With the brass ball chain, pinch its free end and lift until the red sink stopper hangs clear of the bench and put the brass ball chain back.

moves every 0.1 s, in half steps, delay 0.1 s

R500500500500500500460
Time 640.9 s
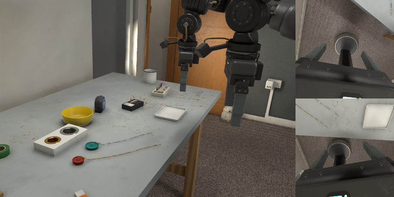C520 R538570479500600500517500599110e572491528 L552558387500600500517500598110e534472331

R493508493500496500460
R482520481500490500460e481494475
R470536467500482500460e470486457
R458546457500476500460e461484442
R453556452500472500461e456494435
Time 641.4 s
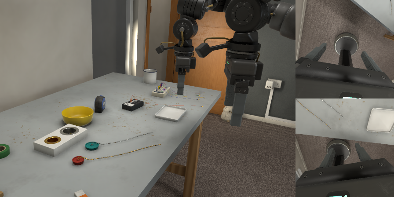C520 R533575475501600500509500600057e569490523 L552558387500600500517500598110e534472331

R452564450500470502500e454514435
R455572451500468502500e454534437
R458576457498468502500e461554450
R463580462498470500500e466562455
R467586465500470500500
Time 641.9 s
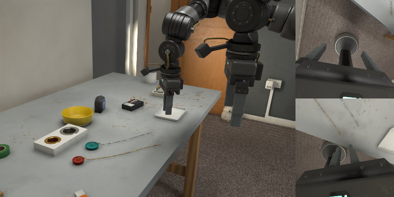C520 R522592463500600500482500598026e558495507 L551558387500600500517500598110e534472331

R475582474500472502500
R483574483500474502500
R490558492498480502500
R497542496500486502500
R502526500500492500500
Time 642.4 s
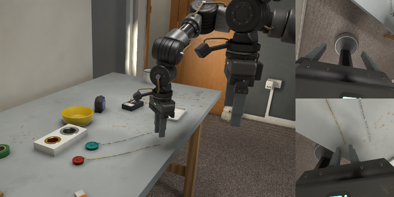C520 R517610458500600500462500592026e552509498 L551558387500600500517500598110e534472331

R500510500
hold
hold
hold
R500514500
R502528500
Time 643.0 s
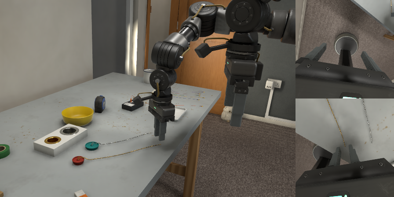C520 R517612458500600500459500591026e552511498 L551558387500600500517500598110e534472331

R502536500500502500500
R500532498
R500522500
R500514500
hold
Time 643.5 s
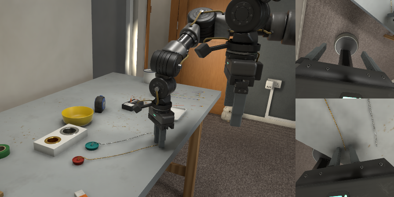C520 R517619458501600500460500592026e551517497 L551558387500600500517500598110e534472331

hold
L500500500
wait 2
R500502500500500500488
R500500500500500500475
hold
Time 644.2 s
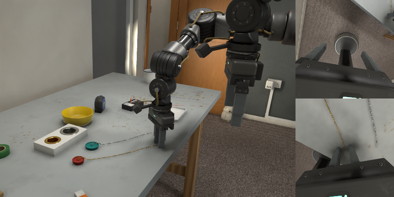C520 R517620458500600500460500592025e551517497 L552558387500600500517500598110e534472331

hold
hold
R500498500
R491488496e494486489
R480476489
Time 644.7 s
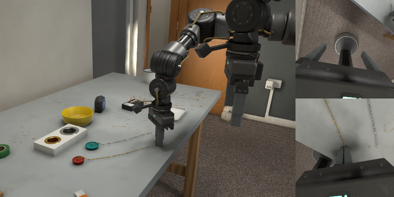C520 R517620458500600500460500592001e551517497 L552558387500600500517500598110e534472331

R464458480
R453446474
R441432466500500502500
R436424461499500506500
R433422457498500511500
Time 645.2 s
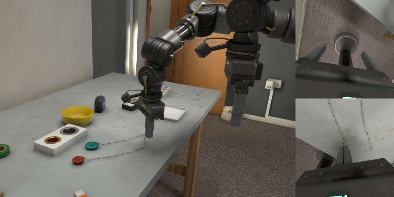C520 R506607452499600500460500592001e549510488 L552558387500600500517500598110e534472331

R433422457498500513500
R431420455497500515500
R431422457497500517500e499460447
R428420460495500519500e502460453
R428422462496500521500e502466453
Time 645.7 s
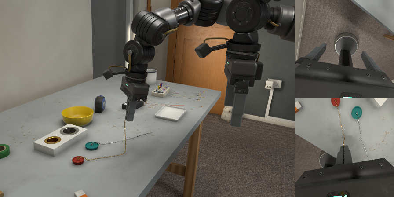C520 R489587441488599497460498592001e548500475 L552558387500600500517500598110e534472331

R427420464496500523500e504468457
R427422466496500523500
R425422469496500523500
R423420469494500523500
R424420471496500523500
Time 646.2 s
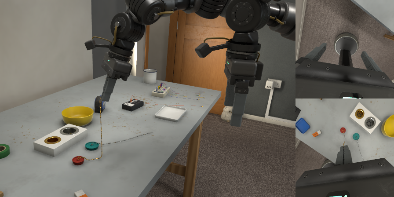C520 R471568432469595493461494592001e549493463 L552558387500600500517500598110e534472331

R428420472496500521500
R445420475497500519500
R460418483497500517500
R478416492497500515500
R491418497498500511500e511454504
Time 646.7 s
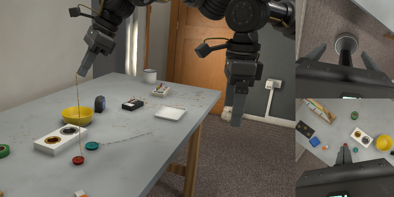C520 R457547426455589490462491592001e551493447 L551558387500600500517500598110e534472331

R498418502499500508500
R500426500499500504500e513464494
R500438498e510478488
R500456498e508486488
R500478500e506488497
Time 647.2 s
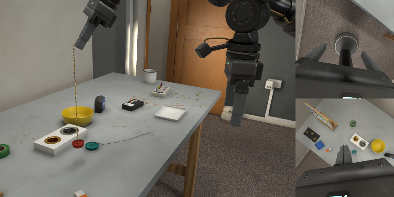C520 R456529426451586489463490592001e554484446 L552558387500600500517500598110e534472331

Re504494499
R500498502
hold
hold
hold
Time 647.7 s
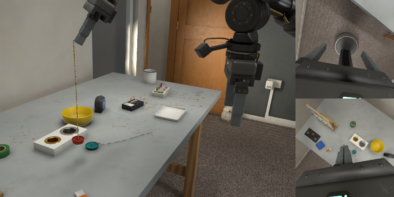C520 R456528426451586489463491592001e554483446 L552558387500600500517500598110e534472331

R500500500
hold
hold
hold
hold
